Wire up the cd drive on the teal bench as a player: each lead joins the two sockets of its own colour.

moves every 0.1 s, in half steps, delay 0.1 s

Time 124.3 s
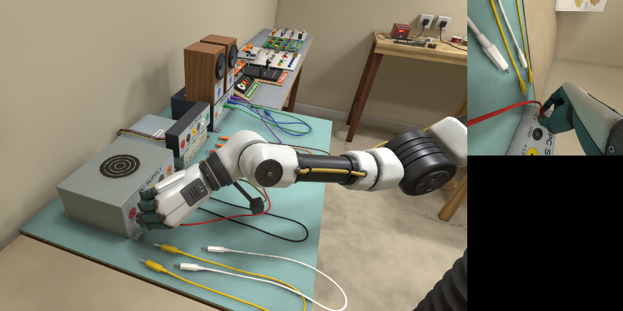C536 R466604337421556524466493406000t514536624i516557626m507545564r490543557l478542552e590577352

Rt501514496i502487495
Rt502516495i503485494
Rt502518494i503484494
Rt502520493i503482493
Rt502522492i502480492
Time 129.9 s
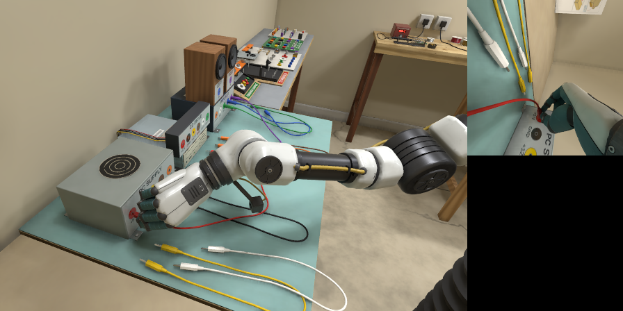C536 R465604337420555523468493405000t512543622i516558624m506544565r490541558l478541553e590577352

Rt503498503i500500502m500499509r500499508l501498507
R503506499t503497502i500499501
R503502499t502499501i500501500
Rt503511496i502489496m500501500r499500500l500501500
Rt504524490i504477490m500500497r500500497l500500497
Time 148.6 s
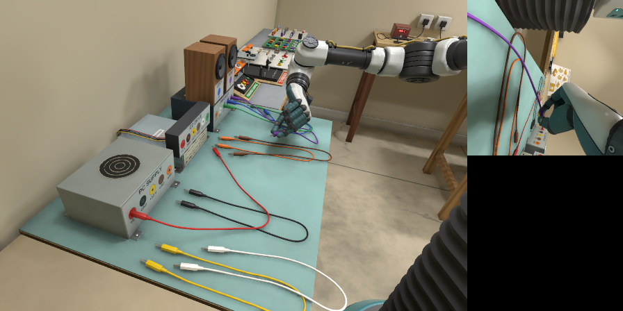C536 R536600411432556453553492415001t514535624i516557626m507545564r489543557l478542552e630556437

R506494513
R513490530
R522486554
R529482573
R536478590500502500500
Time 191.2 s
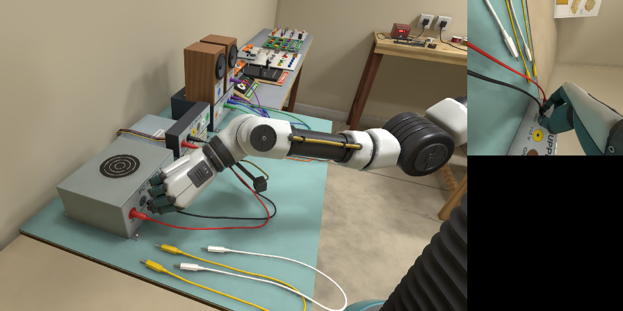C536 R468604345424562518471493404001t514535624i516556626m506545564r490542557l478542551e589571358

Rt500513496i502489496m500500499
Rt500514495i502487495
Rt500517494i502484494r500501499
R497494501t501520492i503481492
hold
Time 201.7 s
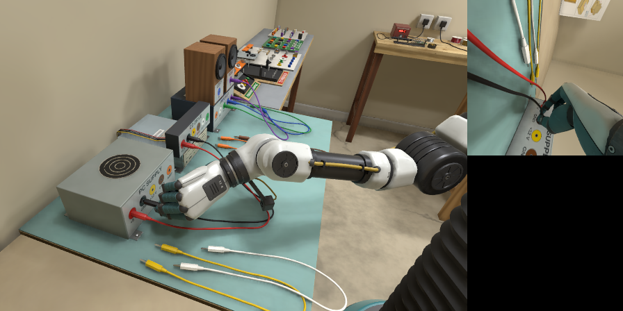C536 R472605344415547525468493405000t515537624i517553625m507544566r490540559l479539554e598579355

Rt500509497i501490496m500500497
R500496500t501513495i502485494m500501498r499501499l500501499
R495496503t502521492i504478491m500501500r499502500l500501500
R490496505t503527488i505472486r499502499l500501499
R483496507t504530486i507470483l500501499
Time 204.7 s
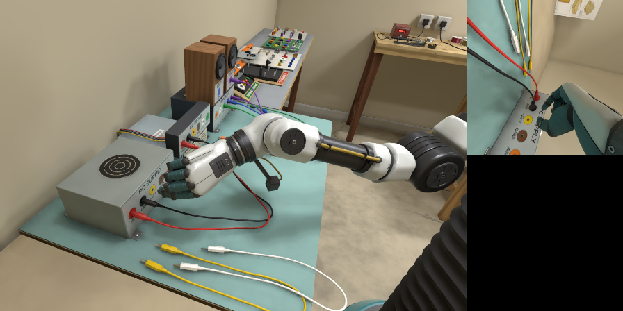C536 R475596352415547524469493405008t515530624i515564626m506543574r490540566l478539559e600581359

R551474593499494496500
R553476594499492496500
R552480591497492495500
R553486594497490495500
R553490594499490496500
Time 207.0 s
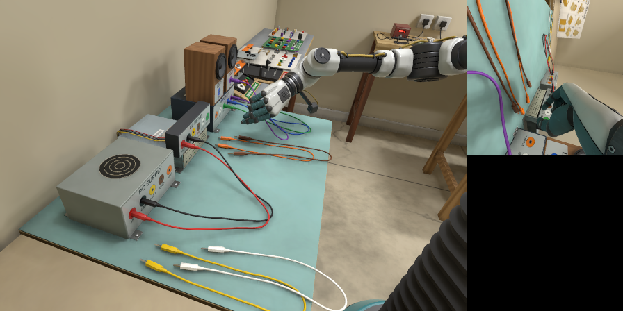C536 R515599426417555510484494402008t515530624i515564626m506543574r490540566l478539559e635556439

hold
hold
hold
R501510498498502499500
R500526500498506499500
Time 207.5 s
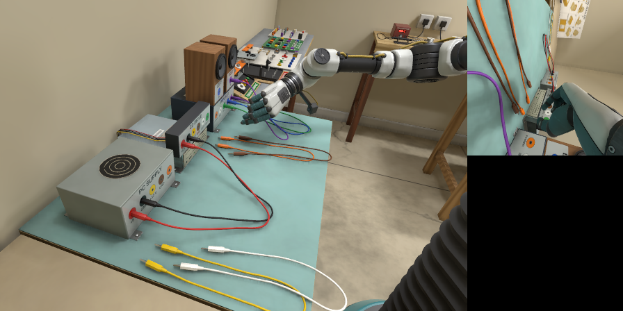C536 R515600426417556510484493402008t515530624i515564626m506543574r490540566l478539559e635556439

R502546501500508500500
R502556501500510500500
R502550501
R502536501
R502516507
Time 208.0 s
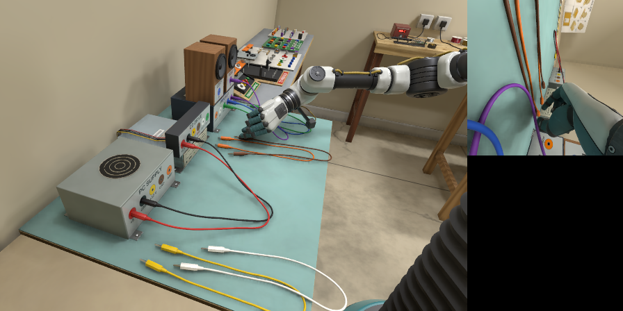C536 R515612427418556514478492403008t515530624i515564626m506543574r490540566l478539559e635565433

R505504510
R504496514
R504496514
R504494514
R504496514
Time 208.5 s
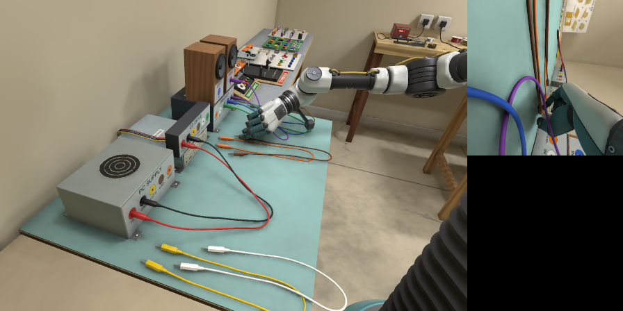C536 R515614431418556514478493403008t515530624i515564626m506543574r490540566l478539559e634565433

hold
hold
R500496494i500499499
R497496491
R499500491
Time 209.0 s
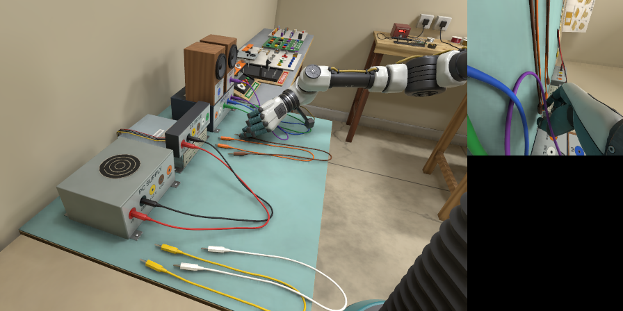C536 R515614432418556514478492403008t515530624i515563625m506543574r490540566l478539559e634564433

R500504494
R501508496
R503506499
R503502499
Rt502500500
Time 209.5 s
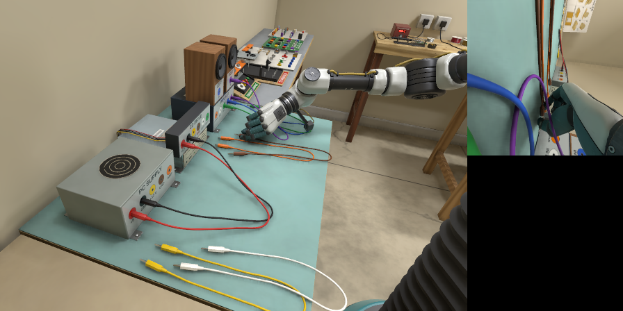C536 R515616431418556514478493403007t513531624i515563625m506543574r490540566l478539559e633565432

Rt503499501
Rt504499501
hold
Rt505498501
hold
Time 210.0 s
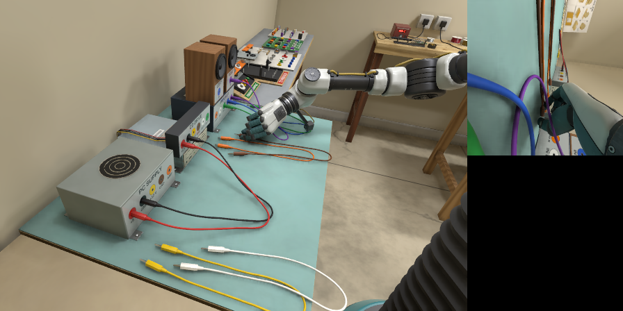C536 R515616431418556514478493403007t513531624i516563625m506543574r490540566l478539559e633565432

Rt505502500
Rt503505500i500497501
Rt502506500
Rt502506500i500496500
Rt502506500i500493500
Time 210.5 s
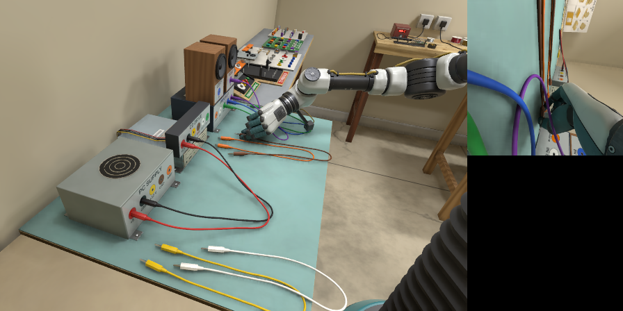C536 R515616431418556515478493403003t513534625i515561626m506543574r490540566l478539559e633565432

Rt503506500i501493500
Rt503505499i501495499
Rt503514496i502488496m500500498r500500499l501500499
Rt503520493i503481493m500500497r500500497l501500497
R501500498t504521493i504479493m500500497
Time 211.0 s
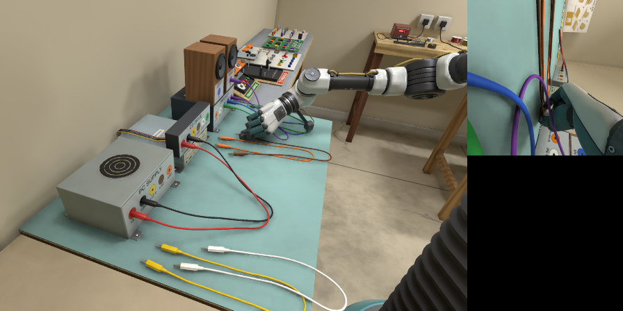C536 R515616431418556514478492403000t513537625i516559626m506544573r490540565l479539559e633565432

Rm500500497r500500497l501500497
Ri503480492m500500497r500500497
Rm500500497l501501498
Rm500500497r500500497l500500498
hold
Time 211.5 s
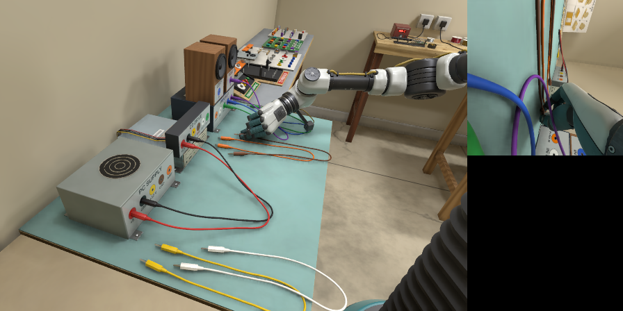C536 R515616431418556514478492403000t511538625i516558626m506544568r490540561l479540555e633565432

Rm500500497r500501497l500500498
hold
R501490498m500500497l500501498
R501474498
R498454487t505517495i503483494m500501498r500501499l500501499
R495440471t505512497i502488497l500501499
R491438444t505511497i502489497r499502499l500501500
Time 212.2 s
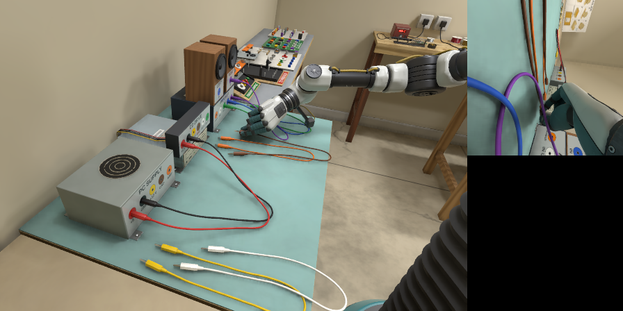C536 R515612430418556514478492403000t511538625i516557626m506544564r490541557l478540551e634563434

R487448420500502500500m500500501
R484452402r500501500
R482452397500504500500r500500501
R481456399500504500500
R482460397499506502500
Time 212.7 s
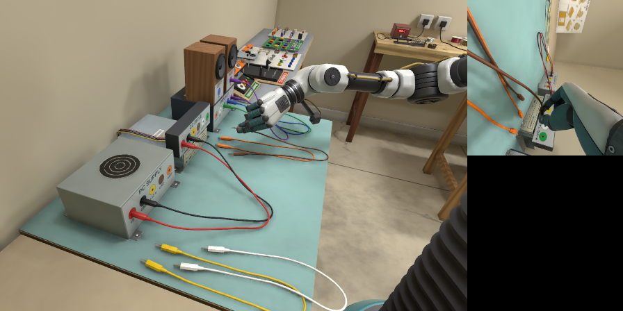C536 R512598410419556515477493403000t512537625i516558627m506545564r490543557l478541551e635570429

R482470395501506503500
R483480393502506501500
R482492391500506500500
R480502390
R481512393500504500500
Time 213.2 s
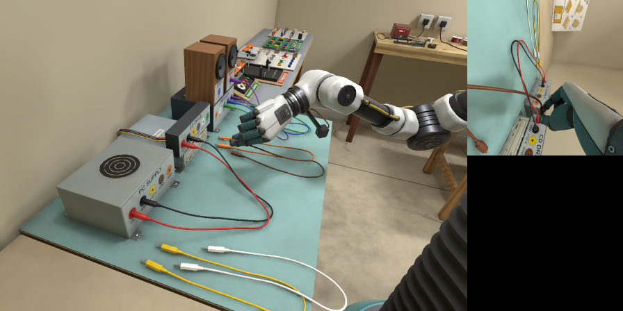C536 R507592383419556519472492404000t512537625i516558627m506545564r490542557l478541552e627588400

R483520398500504500500
R478528415500504500500
R469532435
R447530463
R424524487
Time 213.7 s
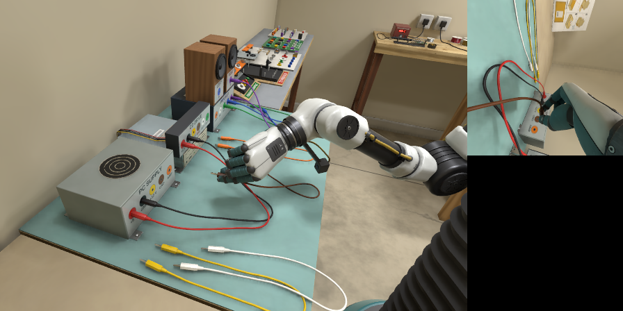C536 R501599360420556522469492405000t512537625i516558627m506545564r490542557l478541552e621593369

R412514505t503513496i501488496
R416508512t503515495i502486495r500500499
R432504513t503517495i502484494m500500499
R453500510t504518494i503483493r500501499
R475498506t505520493i503481493
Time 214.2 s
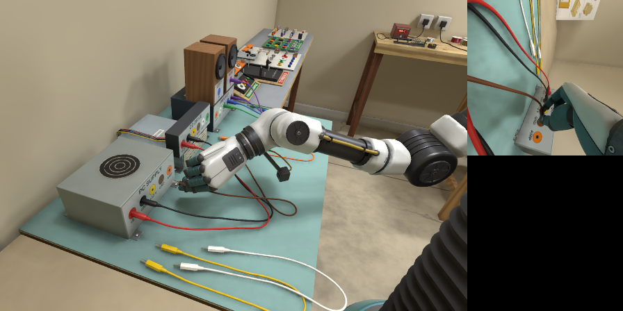C536 R480604360420556522469492405000t511538625i516557627m506545564r490542557l478541551e603584368

R491496503t506517495i503485495
Rt505512497i502490497
hold
Rm500500501
Rr500500501
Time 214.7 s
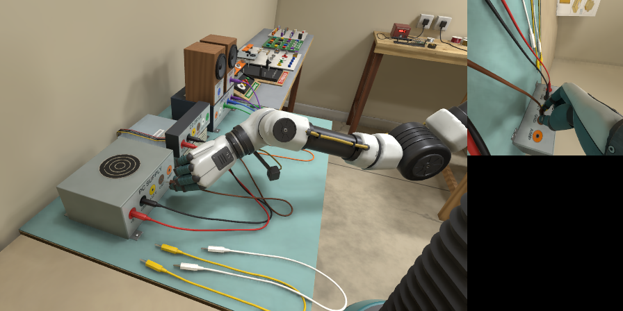C536 R476604360420556522469492405000t511537625i517558627m506545563r490543556l478541551e600582368

hold
hold
hold
R502496501
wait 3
R501496498502506501500
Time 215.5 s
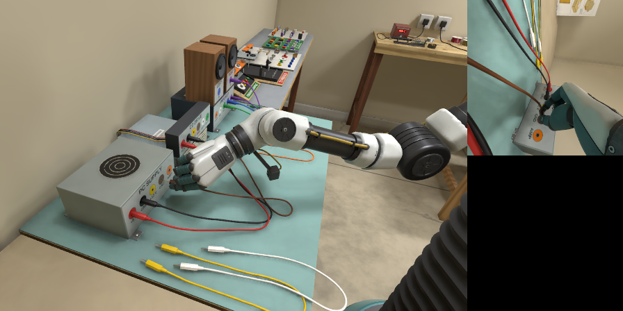C536 R476604361420556522469492405000t511537625i517558627m506545564r490543557l478541551e600581368

R501496498503512499500
R501496498501514498500
R499496497500512500500
R496496499502508501500
R496496501
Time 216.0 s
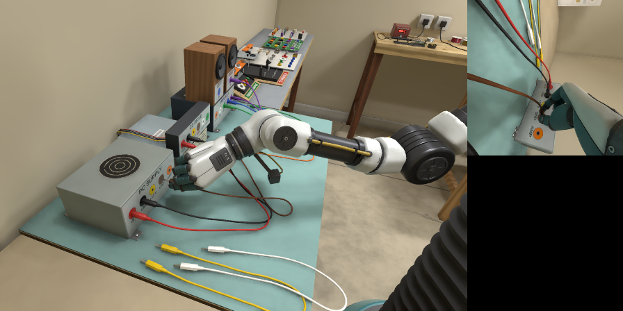C536 R476604361423556529461493408000t511537625i517558627m506545564r490543557l478541551e600582365

R496496501
R496496501
hold
R500496500
hold
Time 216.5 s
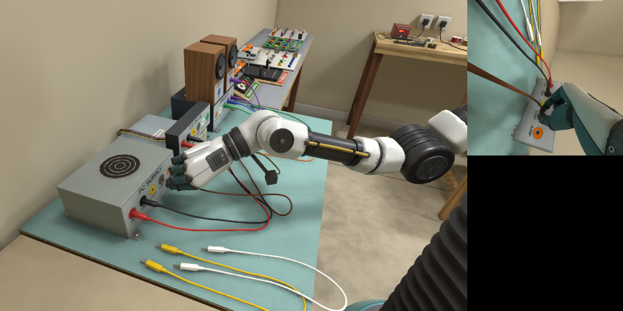C536 R474604361423556530459494409000t511537625i517558627m506545564r490543557l478541551e599581364

hold
hold
R498496499
R496496501
hold
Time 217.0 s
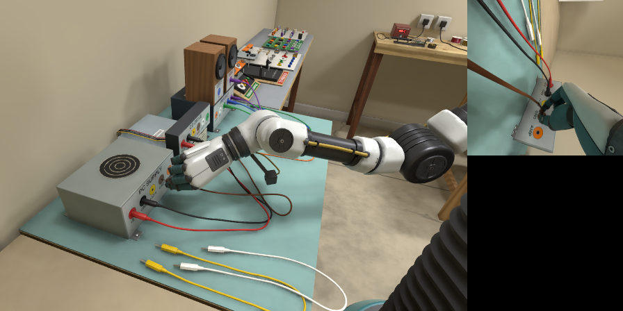C536 R474604362423556530459494409000t511537625i517558627m506545564r490543557l478541551e598580365

Rt505514496i501488496
Rt505516495i501486495m500500499r500500499
Rt506517494i502485494
Rt506521493i503481493
R498494499t506525491i504477491
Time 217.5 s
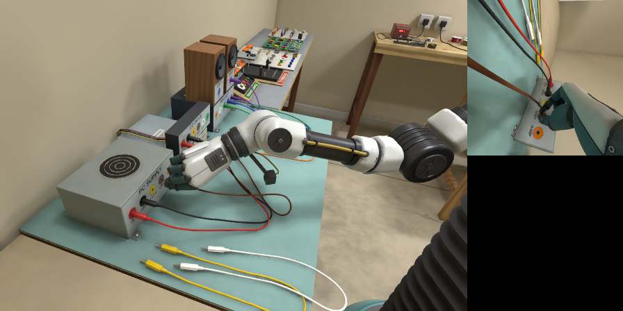C536 R474604362423556530459494409000t511537625i516557626m506545564r490543557l478541551e598580365

R497494501t506525490
R496494501i504477490
R496494501
R491494501
R489496503
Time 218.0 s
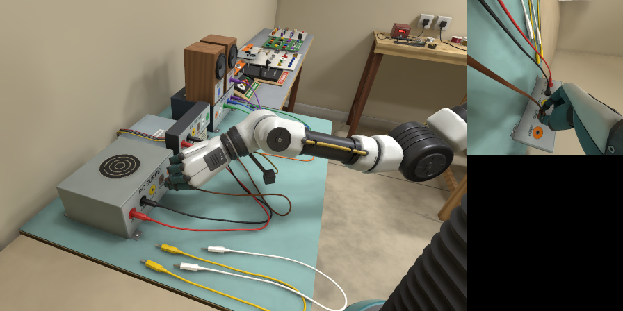C536 R473604362423556530459494409000t511538625i517557626m506545563r490543556l478541551e597579365

R488496504
R491496503
R492494504
hold
hold
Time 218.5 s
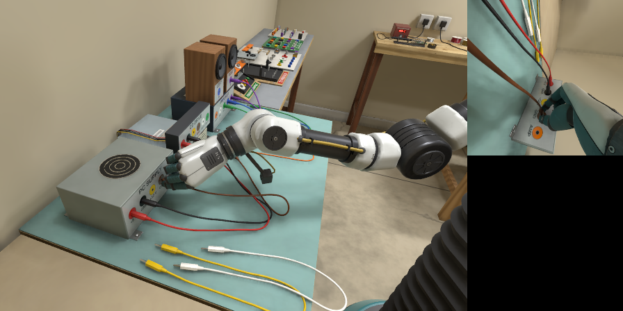C536 R472604362423557530459494409000t512538625i517556626m506545563r490543556l478541551e596578365

R491494503t507529488i504475489
R488494504t507532485i505471486
R487494506t507533485
R485496506
hold
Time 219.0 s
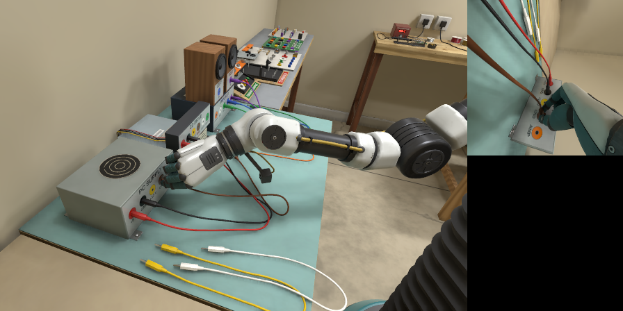C536 R471604362423557530460494409000t512538625i516556626m506545563r490543556l478541551e595577365

R486496504i506470485
R491494503
R492492506
R493494508
R493496508
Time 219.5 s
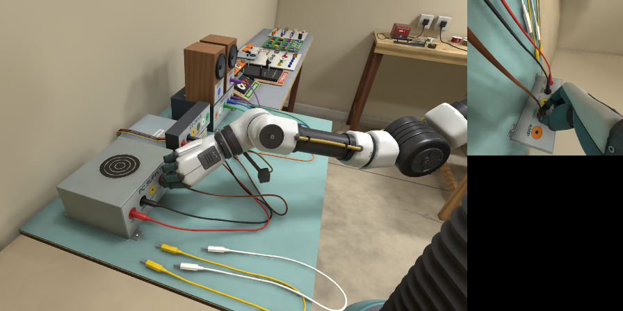C536 R471604362423557530459494409000t513538625i516556626m506545563r490543556l478541551e594577365

R492498506
R490500505
R491498503
R490496505
hold
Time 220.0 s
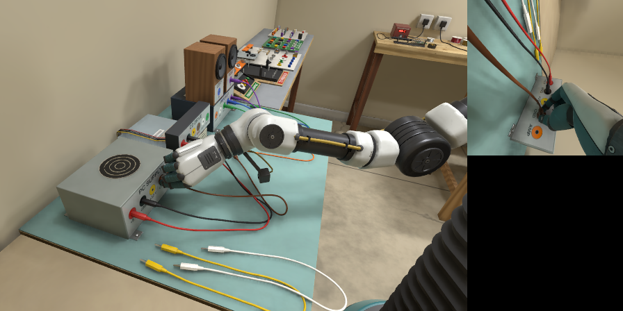C536 R471604362423557530459494409000t513538625i516556626m506545563r490543556l478541551e594577365

hold
R497496503t503517494i503484494
R501496503t499500500i500499500
R502496501t500498500i499502500
R503494499t500496500i499503500
R510484495t501491499i498508499m500500502r500499502l500500501
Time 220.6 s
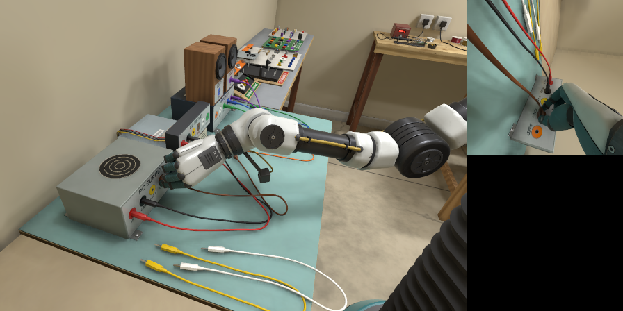C536 R471604363423556530459494409000t512536625i517558627m506545563r490543556l478541551e595577365

R521474494t502492499i498508498m500499505r500498504l500499504
R538462500500504500500t502496500i499504499m500499504l500499503
R549454510500510500500t501500500i500499500m500498505r500497504l501498505
R551456530500522500500m500498504r500498504l501499504
R546464545500530500500m500499504l501499504
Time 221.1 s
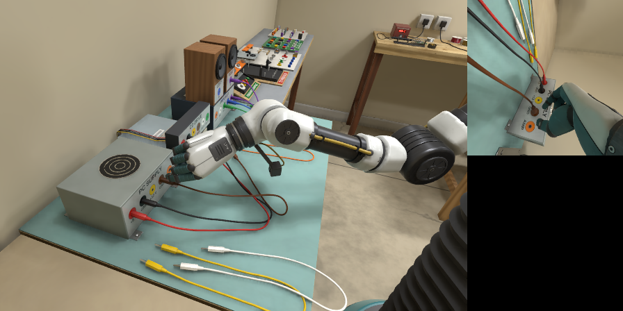C536 R477597364424556533456494410011t514529625i515565625m506543568r490540561l478540555e601582365

R542472552500536500500r500500502
R538480551500538500500m500501502
R537486546502538501500r500501501
R537490546502538501500m500501502r500501501
R539492549502538501500r500501501
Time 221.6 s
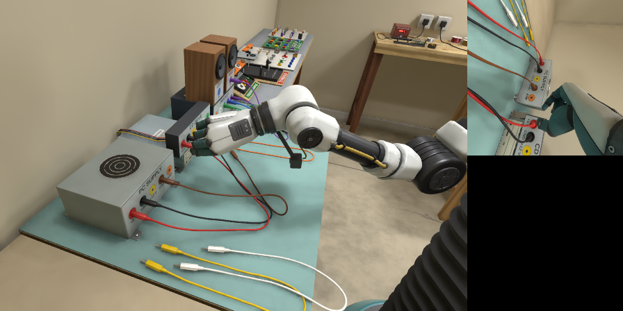C536 R488591377437556554431493428009t515529625i515564626m506543573r490539565l479539559e609587364

R541496554500538500500
R545502561500536500500
R549508569502532501500
R551520568502520501500
R548528560
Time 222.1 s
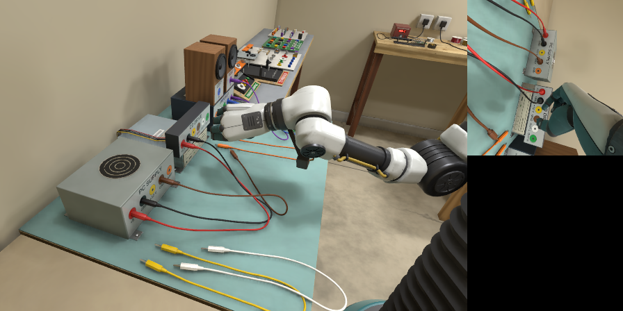C536 R500592393458556571412493453009t515529625i515564626m506543574r490540566l479539559e614591367

R534530543
R523524527
R511514510
hold
R503498499
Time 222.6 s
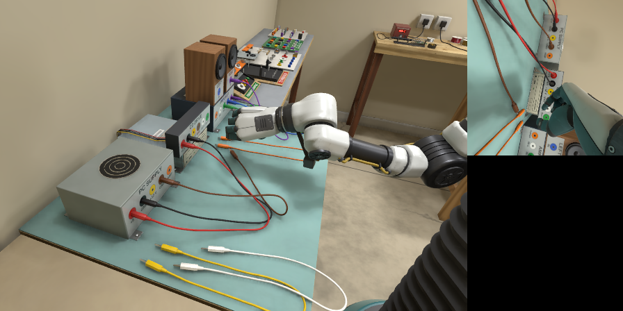C536 R507599404460556573411493456009t515529625i515564626m506543574r490540566l479539559e623594377

hold
hold
hold
R501506498500502500500
R501520498500504500500
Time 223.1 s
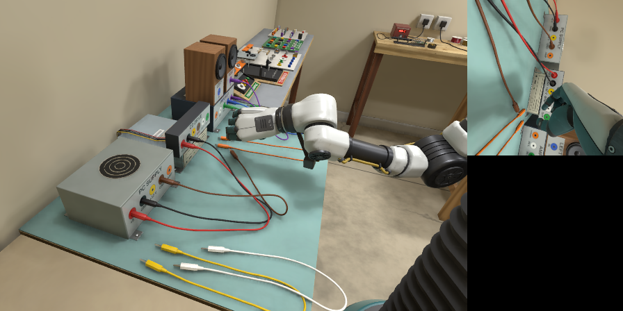C536 R507599404460556573411493456009t515529625i515564626m506543574r490540566l479539559e623594377

R501538498500504500500
R503548499500504500500
R502552501
R502546501499502502500
R502536501
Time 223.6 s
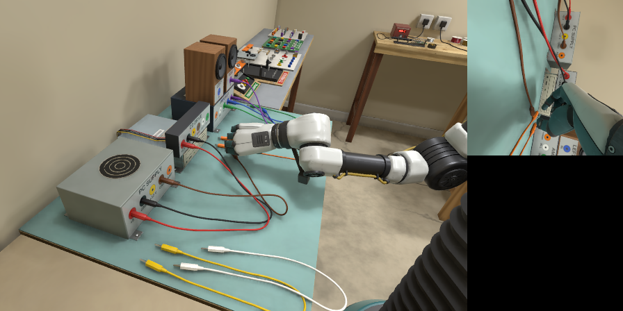C536 R507611404462556574409493459009t515529625i515564626m506543574r490540566l479539559e624594376

R503522499
hold
R503502499t501501500
hold
Rt503501500
Rt503506500i500495500
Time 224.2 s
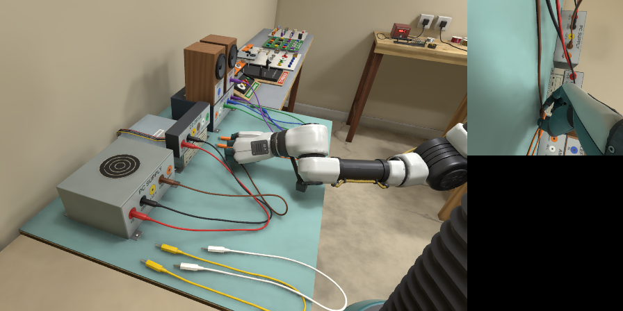C536 R507616405462556574409493459008t513530624i515564626m506543574r490540566l479539559e625595376

hold
Rt503506500i501494500
R501498498t503506500i501494500
Rt502506500i501494500
Rt502504498i501495498
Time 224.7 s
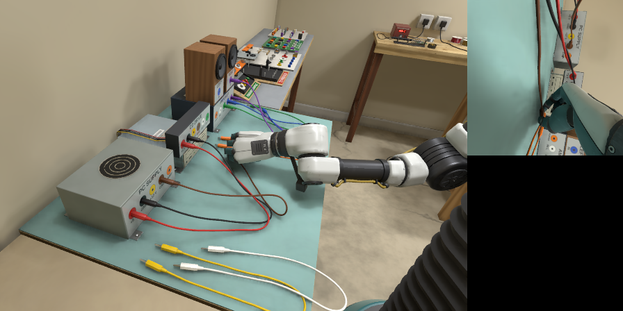C536 R507616405462556574409493459001t513535625i516558627m506543574r490540566l479539559e625595376

Rt503510496i502490496m500500498r500500498l500500498
Rt503516494i502484493m500500497r500500497
Rt503516494i503483493m500500497r500500497l501500497
Rm500500497r500500497
Rm500500497r500500497l501501497
